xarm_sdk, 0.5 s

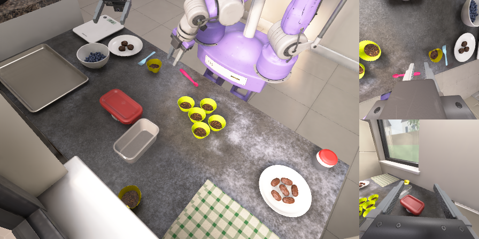R 407 -290 1053, 81 58 -12, 57 -82 -6, 80. L 261 -127 897, 3 -33 -94, -8 -94 32, 25. Camera 809 326 1480, -48 -34 -81, -65 76 7
right.set_servo_cartesian([406.6, -290.4, 1053.4, -152.6, -82.2, 7.9])
right.set_gripper_position(850)
left.set_servo_cartesian([261.2, -126.6, 896.6, 161.1, -3.4, -3.8])
left.set_gripper_position(270)

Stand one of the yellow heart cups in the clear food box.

right.set_servo_cartesian([406.6, -290.5, 1053.3, -152.4, -82.2, 7.8])
left.set_servo_cartesian([235.9, -203.8, 862.6, 172.9, -17.9, -34.6])
